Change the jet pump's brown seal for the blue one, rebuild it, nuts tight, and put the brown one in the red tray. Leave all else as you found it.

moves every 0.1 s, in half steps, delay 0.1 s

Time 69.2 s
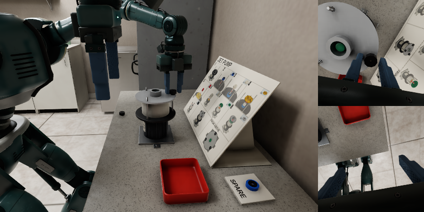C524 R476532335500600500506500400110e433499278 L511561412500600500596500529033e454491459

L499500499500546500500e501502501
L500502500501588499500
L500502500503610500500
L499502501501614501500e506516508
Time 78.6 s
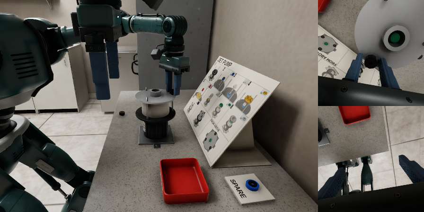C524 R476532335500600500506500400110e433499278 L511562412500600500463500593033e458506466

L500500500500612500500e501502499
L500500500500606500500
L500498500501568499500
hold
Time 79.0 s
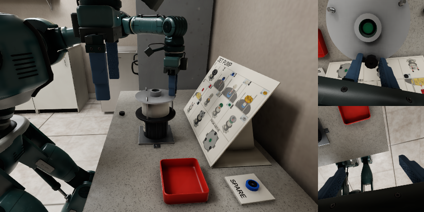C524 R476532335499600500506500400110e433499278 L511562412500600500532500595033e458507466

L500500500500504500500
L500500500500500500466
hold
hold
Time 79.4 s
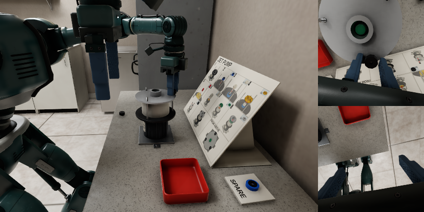C524 R476532335500600500506500400110e433499278 L511561412500600500543500590031e458507466

hold
hold
hold
L500500497499454501500
L500500497499408501500e499496499
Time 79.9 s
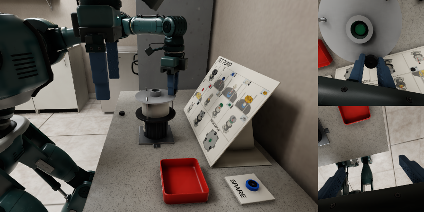C524 R476532335500600500506500400110e433499278 L511562412500600500543500590025e458507466

L500500497499388499500
L501500499499386499500e497490500
L500500500497386500500
L500500500497386500500e499492501
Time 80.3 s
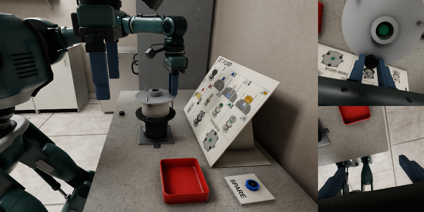C524 R476532335499600500506500400110e433499278 L511562412500600501460500592025e458506466

L500500500499386499500
L500500500499386499500e499488499
L500500500499386499500
L500500500499386499500e498484496
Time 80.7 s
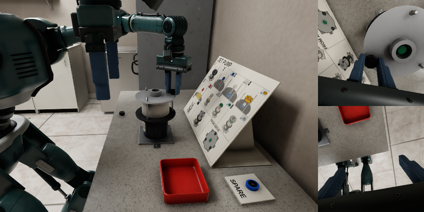C524 R476532335500600500506500400110e433499278 L511562412500600500409500541025e458504465

L500500500499386499500
L500500500500386500500
L500500500500386500500e496490499
L500500500500386500500
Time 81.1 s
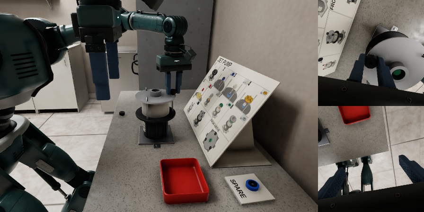C524 R476532335499600500506500400110e433499278 L511562412500600500413500451025e457501465

L500500500500386500500e496486496
L499500499499388499500
L499500499499386499500e496484496
L499500499500386500500
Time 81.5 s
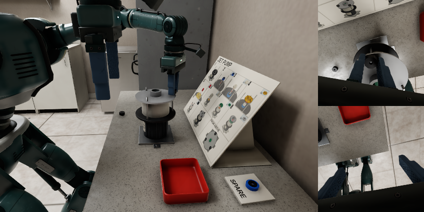C524 R476532335500600500506500400110e433499278 L511562412500600500468500405025e457499464

L499500499500386500500
L499500499499386499500e497482492
L499500499497388500500
L500500497497388500500
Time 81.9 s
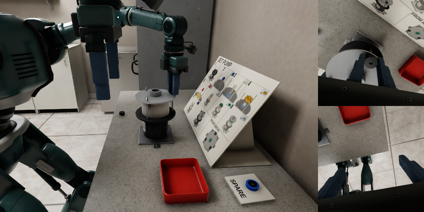C524 R476532335500600500506500400110e433499278 L511562412500600500550500413025e456496462

L500498497499386499500e494482492
L500498497499386499500
L500498497499386499500e492482491
L500498497499394499510
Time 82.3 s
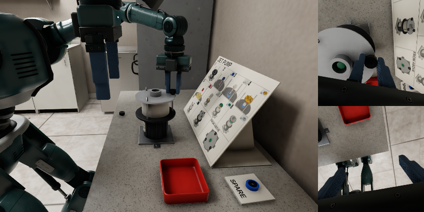C524 R476532335500600500506500400110e433499278 L510562412499600501598501478025e455493460

L501498499499434499508
L501498499500476497500
hold
L500500500499508499500
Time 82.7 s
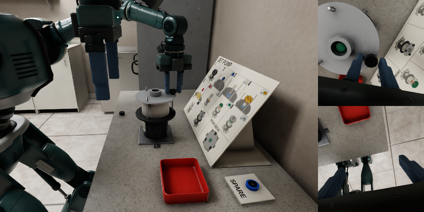C524 R476532335500600500506500400110e433499278 L510561412500600500596500529033e454491459

L500500500500546500500e502504504
L500502500500588500500
L500502500501610501500e505516510
L500500503501614501500
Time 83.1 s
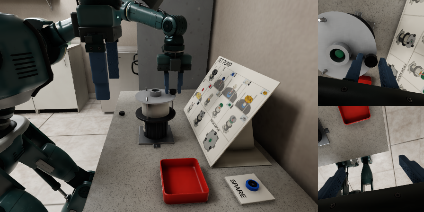C524 R476532335500600500506500400110e433499278 L510562412500600500600500496033e454492460

L500500500500614500500e503512508
L500502500500612500500
L500500500501612499500
L500500500500614500500e505514507
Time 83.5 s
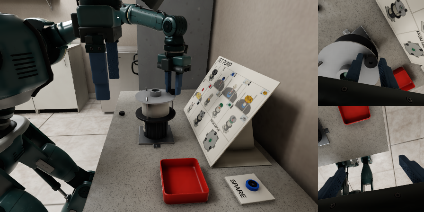C524 R476532335499600500506500400110e433499278 L510562412500600500564500423033e455495462

L500500500501614501500
L500500500503614500500
L500502500500614500500e503512505
L500500500500614500500
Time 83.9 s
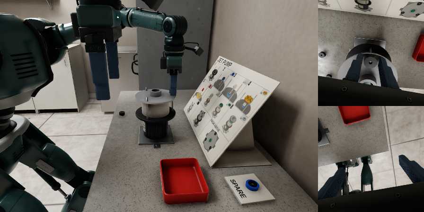C524 R476532335500600500506500400110e433499278 L511562412500600500486500401033e456499464

L500500500500612500500
L499502499501612501500e503512503
L500502500503614500500
L500500500501614499500
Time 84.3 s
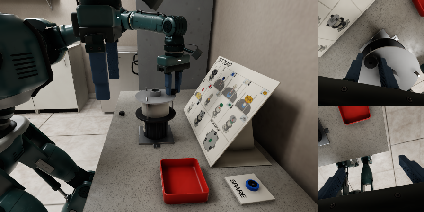C524 R476532335500600500506500400110e433499278 L511562412500600500417500444033e457502465

L499500501500614500500e502508504
L500500500500614500500
L500500497500614500500
L500500500501606501500e501506499
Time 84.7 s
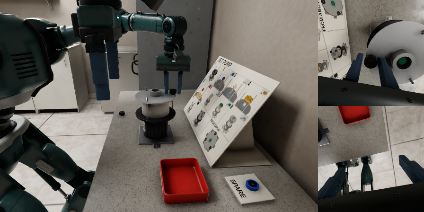C524 R476532335500600500506500400110e433499278 L510562412500600500406500535033e458505466

L500500500501566501500
L500500500500524500500
L500500500
L500500500500500500467
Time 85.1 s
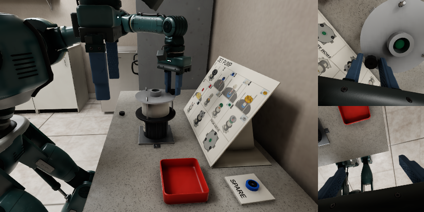C524 R476532335500600500506500400110e433499278 L510562412500600500427500569033e458505466

hold
L500500500
hold
L500500500500492500500
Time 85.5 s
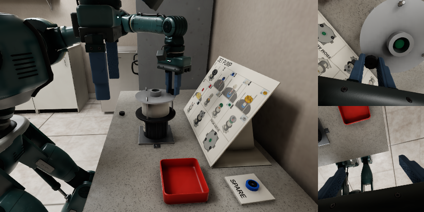C524 R476532335500600500506500400110e433499278 L510562412500600500427500569024e458505465

L500500500499454499500
L500500500499412499500
L500500500500390500500e497488497
L500500500500386500500
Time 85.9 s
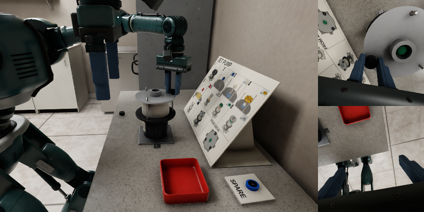C524 R476532335499600500506500400110e433499278 L511562412500600500405500532024e458504465

L500500500500386500500
L500500500500386500500e496484496
L499500501500386500500
L499500501500386500500
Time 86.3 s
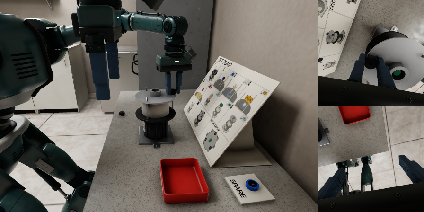C524 R476532335499600500506500400110e433499278 L511562412500600500408500460024e457502465

L499500501499386499500e496488502
L497500500500386500500
L497498500500388500500e495484493
L499498499500388500500
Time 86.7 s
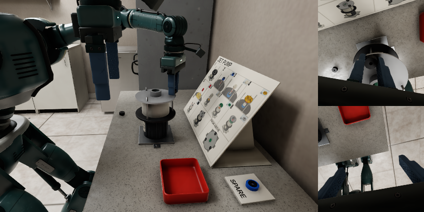C524 R476532335499600500506500400110e433499278 L511562412500600500469500405024e457499464

L499498499499386501500
L499498499497386500500e496484496
L499498499499386499500
L499498499499386499500e494480492
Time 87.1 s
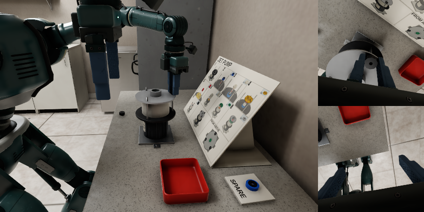C524 R476532335500600500506500400110e433499278 L511562412500600500549500413024e456497463

L499498499499386499500
L500500497497388500500
L500500497497388500500e495482488
L500498497500394500500
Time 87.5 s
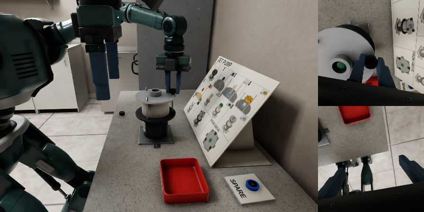C524 R476532335499600500506500400110e433499278 L510562412500600500598500478024e455493461

L500492497500432500500
L500488497
L501490499
hold
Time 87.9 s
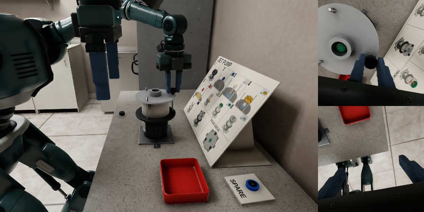C524 R476532335500600500506500400110e433499278 L510560412500600500596500529024e454490459

hold
hold
L500480497
L496464502499504499500
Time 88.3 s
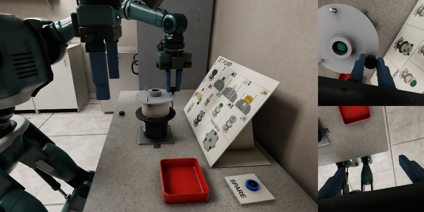C524 R476532335500600500506500400110e433499278 L510560412499600500596500529024e454490459

L479456524500526500500
L456462552501552501500e471464565
L440474570500576500500e461468591
L429492576500592500500e458484604
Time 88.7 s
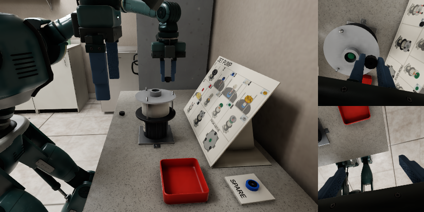C524 R476532335499600500506500400110e433499278 L504551419500600500600500503024e450485466

L426502579501600501500e456500606
L428504580501604501500e455508602
L429512579501604501500e451518596
L430526575501602501500e453530589
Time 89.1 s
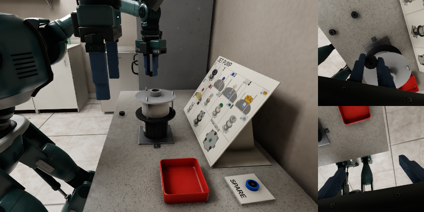C524 R476532335500600500506500400110e433499278 L487552438501600499569499428024e437484494

L437550567503602503500e459542579
L447570560501602501500e467550567
L459586546501602501500e479554551
L468594536501602501500e488556537
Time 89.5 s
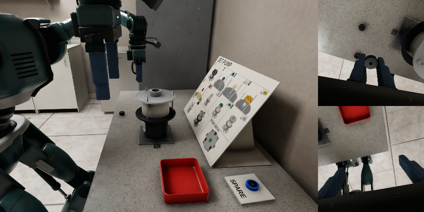C524 R476532335500600500506500400110e433499278 L475565451500600500501500400024e430495509

L477602525501602501500e498552523
L485604519500602500500e505546512
L491606513500604500500
L493602507500598500500
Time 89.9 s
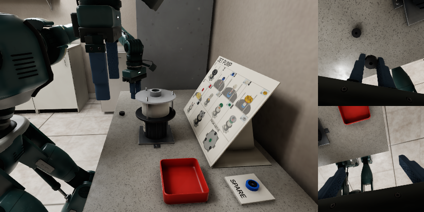C524 R476532335500600500506500400110e433499278 L472584455500600500439500420024e430503512

L497588503501564499500
L499568501501528499500
L500544500500508500500e507530501
L500524500e501524501
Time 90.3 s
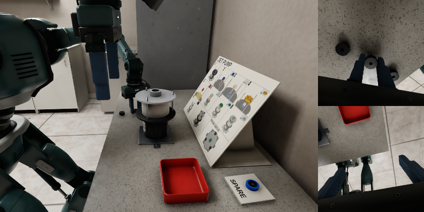C524 R476532335500600500506500400110e433499278 L471602455500600500413500450024e434512511

L500510500e500512500
L500506500e500504500
L499506501500500500500e500504500
hold
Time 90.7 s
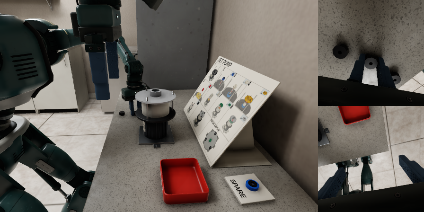C524 R476531335500600500506500400110e433499278 L471603455500600500413500451024e434515511

hold
L500504500
L500502500500500500513
hold
hold
